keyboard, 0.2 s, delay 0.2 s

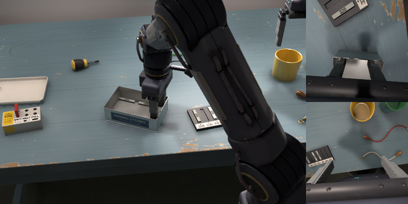R 375 530 888, 0 100 0, 100 0 3, 110. L 2 701 821, 0 100 0, -34 0 -94, 49. Camera 1557, -1 64 77, 100 2 0

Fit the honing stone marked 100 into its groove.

L> d17 r25 w1 q5 x10
